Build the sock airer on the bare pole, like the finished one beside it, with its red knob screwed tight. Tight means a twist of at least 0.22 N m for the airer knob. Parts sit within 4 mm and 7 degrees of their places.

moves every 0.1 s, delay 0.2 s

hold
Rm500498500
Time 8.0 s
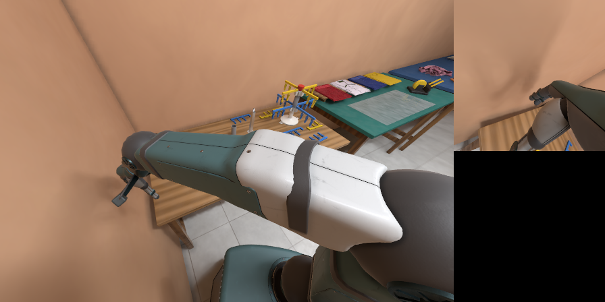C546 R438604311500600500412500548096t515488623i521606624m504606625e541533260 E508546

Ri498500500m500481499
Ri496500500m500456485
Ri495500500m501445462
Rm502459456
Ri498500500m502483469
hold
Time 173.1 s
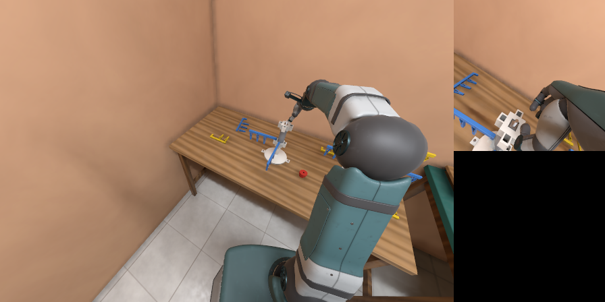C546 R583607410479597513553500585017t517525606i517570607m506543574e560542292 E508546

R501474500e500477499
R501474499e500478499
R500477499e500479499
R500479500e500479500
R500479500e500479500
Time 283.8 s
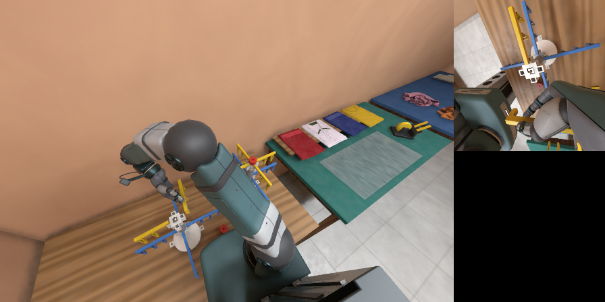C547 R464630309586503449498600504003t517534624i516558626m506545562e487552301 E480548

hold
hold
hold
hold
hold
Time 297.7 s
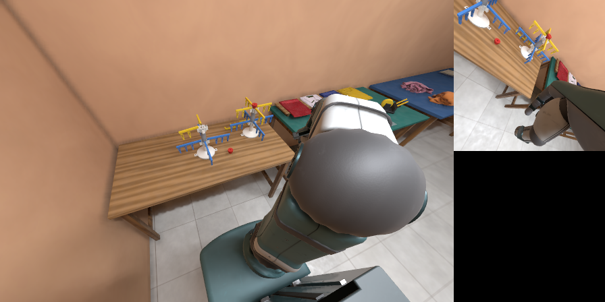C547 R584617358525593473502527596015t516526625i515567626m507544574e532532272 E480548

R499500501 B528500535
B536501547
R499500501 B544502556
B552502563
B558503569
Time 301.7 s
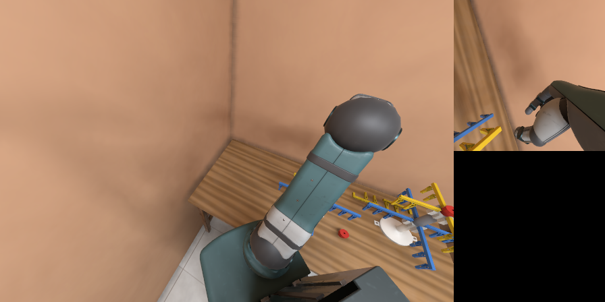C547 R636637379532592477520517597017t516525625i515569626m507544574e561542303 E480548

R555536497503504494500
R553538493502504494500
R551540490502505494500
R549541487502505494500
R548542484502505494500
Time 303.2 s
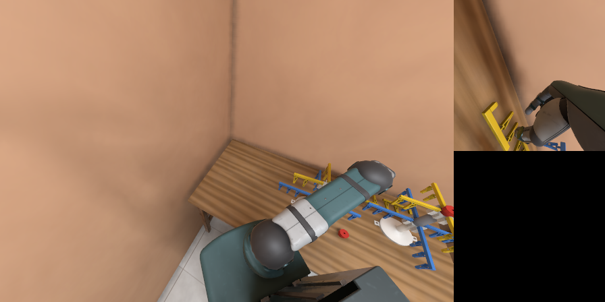C547 R704699356549584474545501589017t516525625i515569626m507544574e607595312 E480548

R503507494
hold
hold
hold
R500510500
R501520499
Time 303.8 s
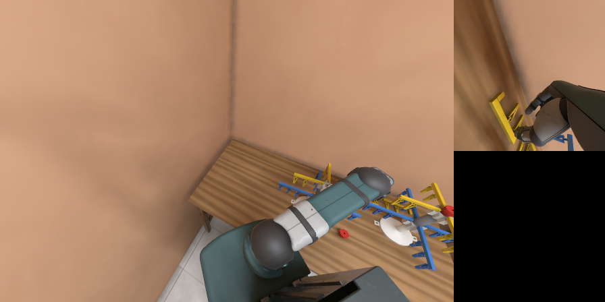C547 R707704353550582474546500589017t516525625i515569626m507544574e609601310 E480548

R500525499
R500522500
R500516500
R500511500
R500508500
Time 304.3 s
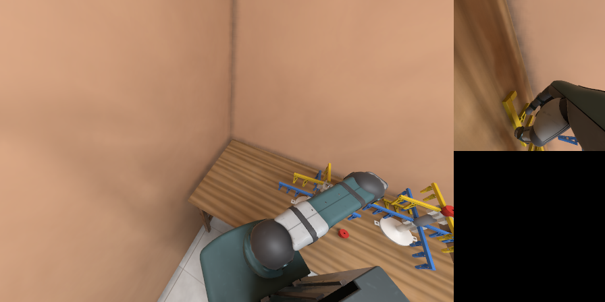C547 R707713353550583474546500589017t516525625i515569626m507544574e611609311 E480548

R500506501
hold
R499501500
hold
Rt500499500
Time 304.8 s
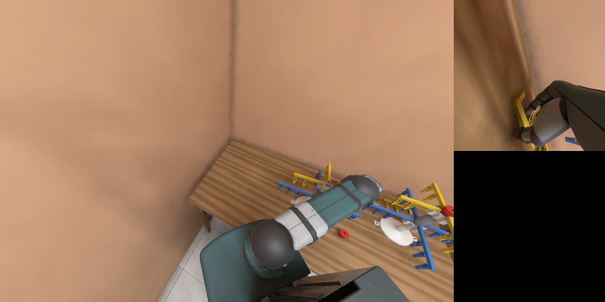C547 R707717353550582474546500589017t515525625i515569626m507544574e611613311 E480548

Rt500506500i500493500
hold
Ri500492500
Rt500505500i501492499
Rt500504500i501492499
Rt500505500i501492500
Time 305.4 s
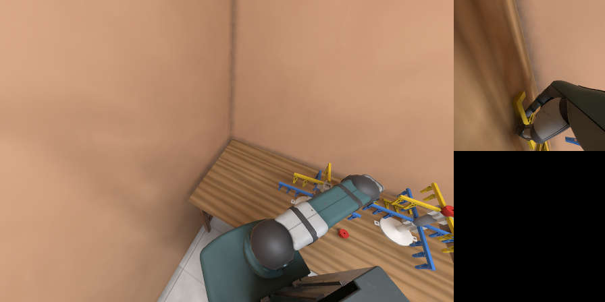C547 R707717353550582474546500589009t515530625i515563626m507544574e611612311 E480548

Rt500503500i501495500
Rt500506498i501493497m500500499
Rt501513495i502487494m500500497
Rt502518493i503483492
Rm500500497
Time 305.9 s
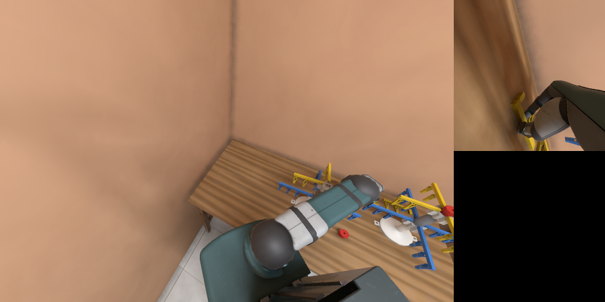C547 R707717353550582474546500589003t515533625i516558626m507544574e611612311 E480548

Ri503483493m500500497
Rm500500497
Rm500500497
hold
R500499500m500500497
R500492500
R500483500t501513496i502485495m500500497
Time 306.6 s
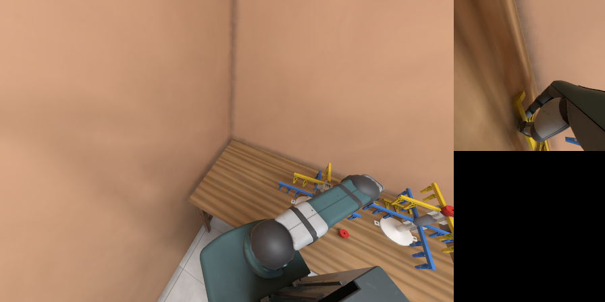C547 R707717353550582474546500589002t515535624i516558625m507544568e611612311 E480548

R499473501500500501500t501508498i502490497m500500497
R497466503500501503500t501506499i502492498
R491459506500501507500t501507498m500501498
R484454509499501511500i501492497
R478449510498502514500t501509498i501491497
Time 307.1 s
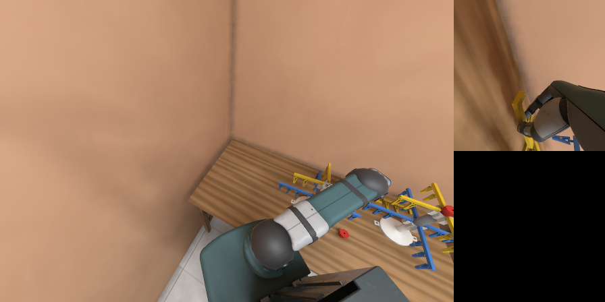C547 R706705354547584473547502588003t515533624i517558626m507545563e610603311 E480548

R473446509497502515500t501511497i501489496
R468445507497503515500t501512496i501488495
R465445505497503514500t502514496i502486495
R464447502496503514500t502516495i503485494
R462448500496503514500t502517494i503483494
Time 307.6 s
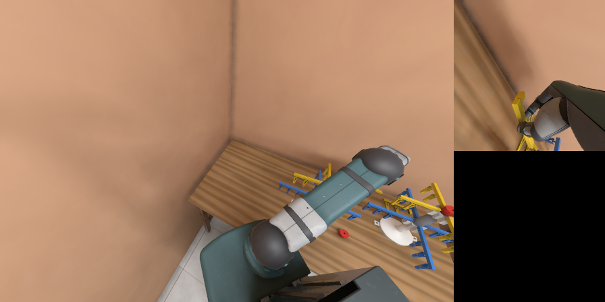C547 R691677358525592469548517586003t515534624i516557625m507545563e602581311 E480548

R461449497496503513500
R460450495495503512500
R459452494495503512500
R458453493495503512500
R457454490495504512500
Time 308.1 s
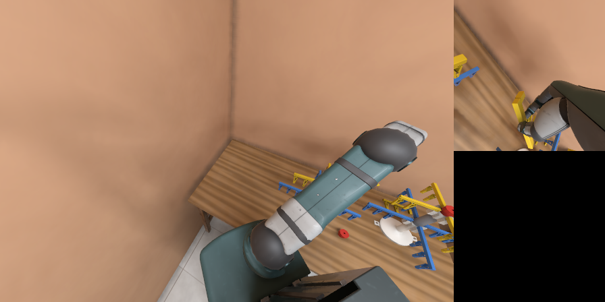C547 R670650356503592461546533582002t515535624i516558626m507545563e589562308 E480548

R457454489495504511500
R456456487494503511500
R455458486494503511500
R452463485493504512500
R449470484491504514500
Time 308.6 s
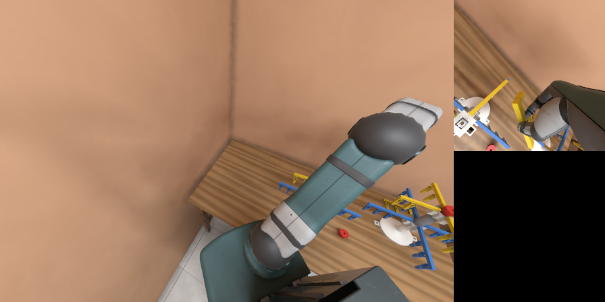C547 R646626350483587453543549576002t515535624i516558626m507545563e575548302 E480548

R446482484488505516500
R443495485485507518500
R442509487481508520500
R443520488478508521500
R446528488475507520500
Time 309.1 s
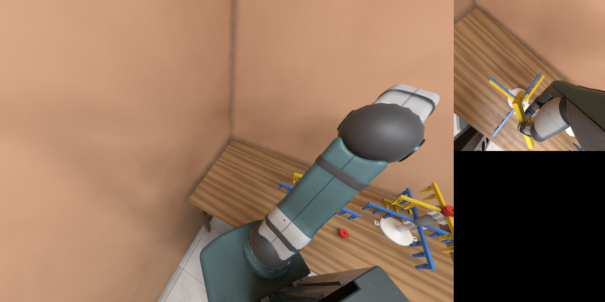C547 R616615341457568441533573559002t515535624i516558626m507545563e564541298 E480548

R449531487473507519500
R453528486473506516500
R459523486475505513500
R467516487479503510500t503516495i503482493
R476511489483502508500
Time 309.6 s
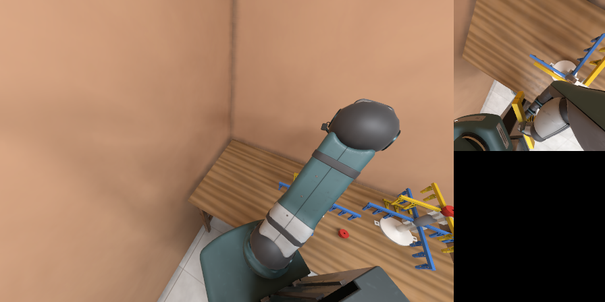C547 R587627334434518427510598516002t515535624i516558626m507545563e567546307 E480548

R487506494490501504500
Rt502511497i501487495
Rt502506498i500492497
Rt502507498
B500500499
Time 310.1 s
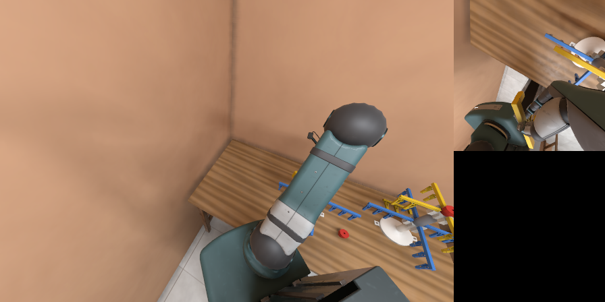C547 R578630331431497427501600495003t516534624i516557626m507545563e569550313 E480548

B502500494
B505500483
B509500470
B513500457
B516499447
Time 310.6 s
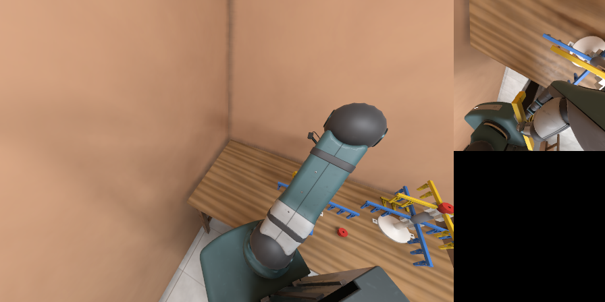C547 R579630331431497427501600495003t516533624i516558626m507545563e568550313 E480548

R500500500 B519499438
R501500499 B521499431
B522498426
B523498421
B524498421
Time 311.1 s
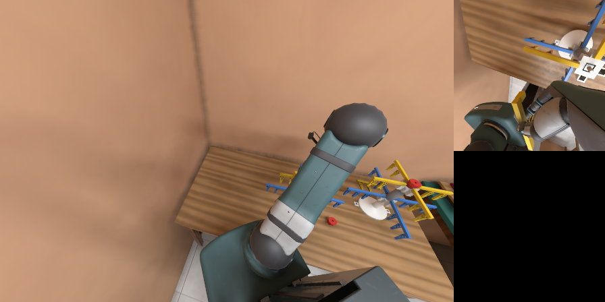C547 R579630330431497428501600496003t516533624i516558626m507545563e568550313 E480548

B524498422
B523498425
B521498430
B519499437
B517499447
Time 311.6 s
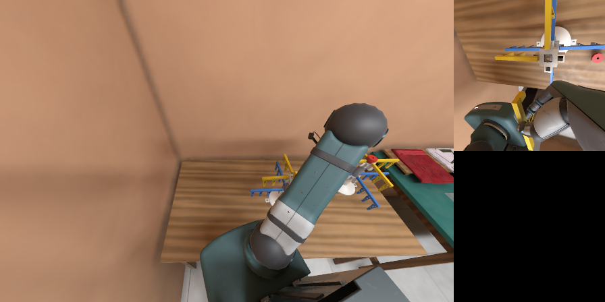C547 R579630330431497428501600496003t516533624i516558626m507545563e568550313 E480548

B514499456
B510499466
R500499500 B507499478
Rt500508498 B503499491
R499500500
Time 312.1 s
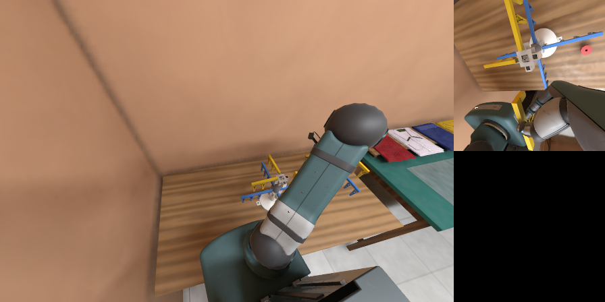C547 R579630330431497428501600496003t516533624i516558626m507545563e569550313 E480548

hold
hold
hold
R496513504499499499500 B500500500
R493525507499498498500
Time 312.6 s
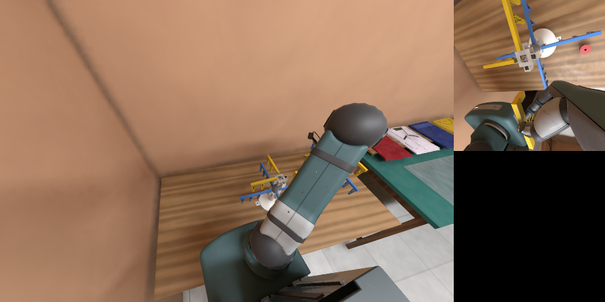C547 R579630330431497427501600495003t515533625i516557626m507545563e569550313 E480548

R492530508499497499500
R493529506499498499500t501510497i502490497
R496523503500499499500t501512496i502489496
R499516501t501513496i502487495
R500509499t501511497i502488496
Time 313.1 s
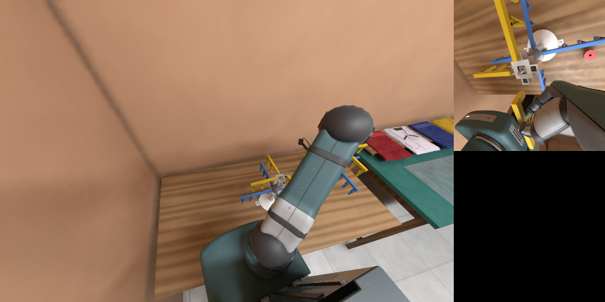C547 R575643333434497425503600493003t515533624i516557626m507545563e570555320 E480548

Rt501507498i501492497
hold
hold
R500502504500500499500t501508498
R500503507499499499500
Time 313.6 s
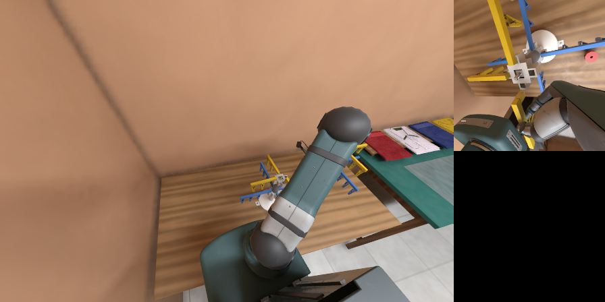C547 R575646333434498425503600494003t515533624i516557625m507545563e571557321 E480548

R499504509
R499504507500498500500
R498504503500499500500
R498504498
R499503496
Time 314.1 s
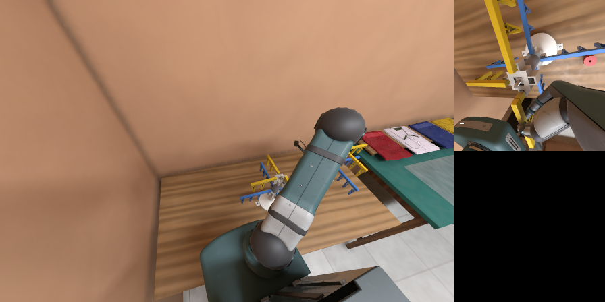C547 R575648337436498424504600493004t515533624i516557625m507545563e571559324 E480548

R499502497
R499503499
R500503500
R501504501
R501504501
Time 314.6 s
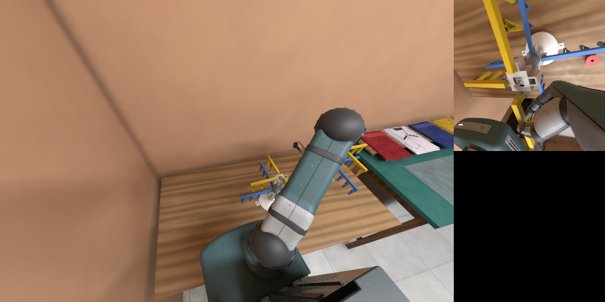C547 R574650335435498424504600493004t515533624i516557625m507545563e572559324 E480548

R500503501t502510497
Rt503512497i502490497
Rt503514496i502489496
Rt503515495i502487495
Rt504518494i503485494
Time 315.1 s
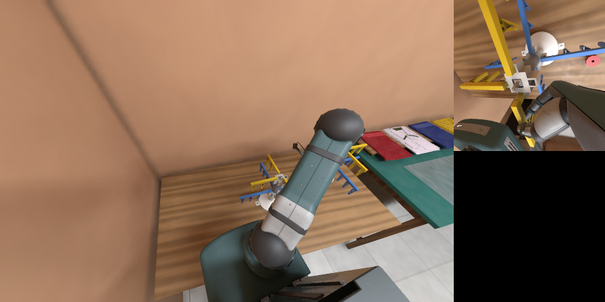C547 R574651336435497424504600493004t514533625i516557625m507545563e572560325 E480548

R501501501i503485494
R501502501t504518494
R500502502
R499502502
hold
